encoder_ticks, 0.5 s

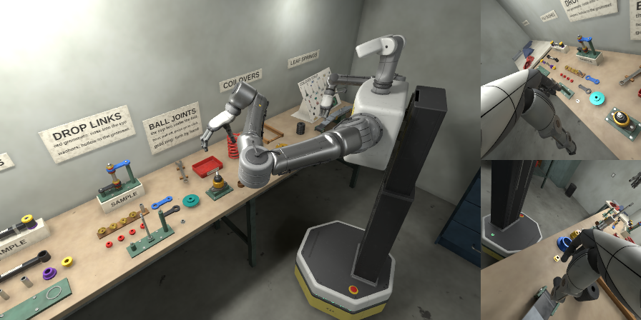R joints -24 73 18 116 111 -83 -78, 334 -505 121, 0 0 -100, 0 100 0, 20, tips 15 25 122, 17 77 124, 7 47 80, -11 43 71. L joints 64 71 -47 128 62 -115 107, 589 341 369, 0 1 -100, -67 -74 0, 104, tips 9 10 133, 25 -112 135, 6 -113 135, -11 -113 131. Torso joints 709. Base. Camera 28 1125 987, 41 -69 -60, -88 -48 -5
1777,2879,2258,3371,3311,1099,1157,20,15,25,122,17,77,124,7,47,80,-11,43,71,2781,2859,1516,3508,2754,735,3271,104,9,10,133,25,-112,135,6,-113,135,-11,-113,131,709,0,0,2048

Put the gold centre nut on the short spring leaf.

2121,2846,1875,3426,3250,920,940,17,16,27,122,17,74,124,7,47,81,-11,44,71,2781,2861,1518,3511,2757,734,3272,104,9,10,133,25,-112,135,6,-113,135,-11,-113,131,708,0,0,2048
